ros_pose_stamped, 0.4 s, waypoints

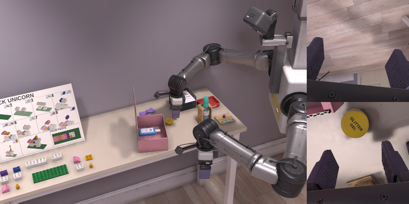R 559 -169 75, 8 2 -100, 17 -99 0, 66. L 429 406 215, 0 0 -100, 0 -100 0, 94. Base. Camera 506 1574 1281, 8 -83 -55, -100 -7 -4
right_pose: {position: {x: 0.5587, y: -0.1685, z: 0.0753}, orientation: {x: -0.996, y: -0.084, z: -0.043, w: 0.005}}
right_gripper: {position: 0.0664}
left_pose: {position: {x: 0.4288, y: 0.4060, z: 0.2149}, orientation: {x: -1.000, y: 0.000, z: 0.000, w: 0.000}}
left_gripper: {position: 0.0940}
base: {forward: 0.0000, left: 0.0000, turn_left: 0.000}

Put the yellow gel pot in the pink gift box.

right_pose: {position: {x: 0.5808, y: -0.1648, z: 0.0180}, orientation: {x: -0.996, y: -0.085, z: -0.042, w: 0.005}}
right_gripper: {position: 0.0554}
left_pose: {position: {x: 0.4286, y: 0.4061, z: 0.2149}, orientation: {x: -1.000, y: 0.000, z: 0.000, w: 0.000}}
